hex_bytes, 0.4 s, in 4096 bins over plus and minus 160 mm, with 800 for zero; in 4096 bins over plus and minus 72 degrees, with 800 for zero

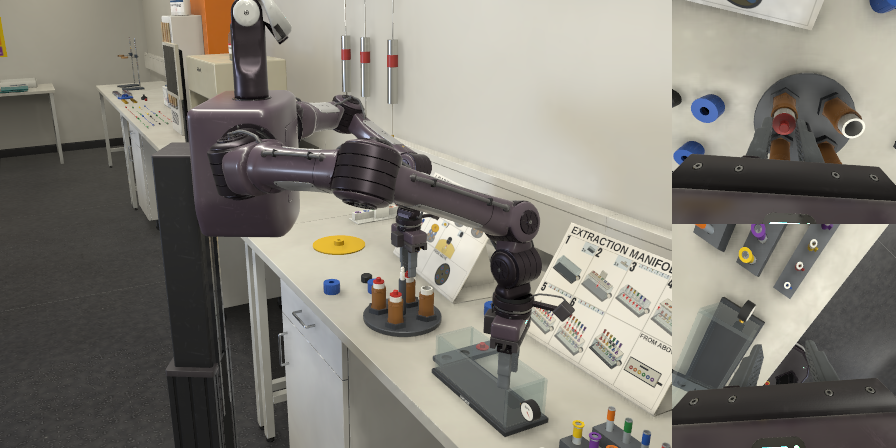R 292 639 1038, 0 100 0, -45 0 -89, 53. L 178 694 1653, 0 100 0, 42 0 -91, 28. Base. Camera 810, -1 32 95, 100 2 0

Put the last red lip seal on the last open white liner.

80080080080080080085B80282F7188007FB7F1AFB800800800
